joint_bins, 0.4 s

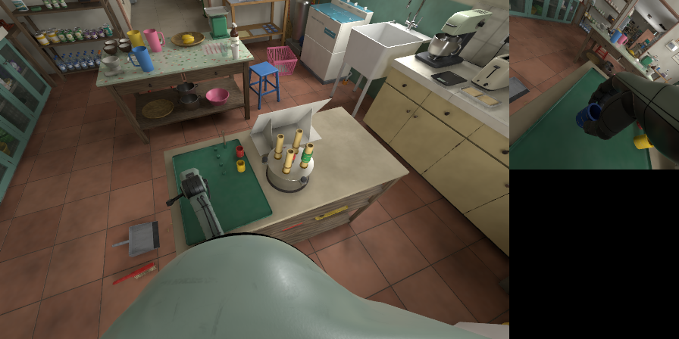R joints -20 6 108 -1 -71 2, 592 199 878, 8 3 -100, 95 31 9, 35, tips 20 28 149, 31 82 149, 8 83 150, -13 49 73. Torso joints 682. Base. Head -9 54. Camera 102 -11 1653, 58 -10 -81, -16 -99 0

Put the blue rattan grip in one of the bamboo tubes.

157 125 161 129 102 127 43 129 135 125 128 125 127 128 124 126 128 130 124 128 128 128 128 128 128
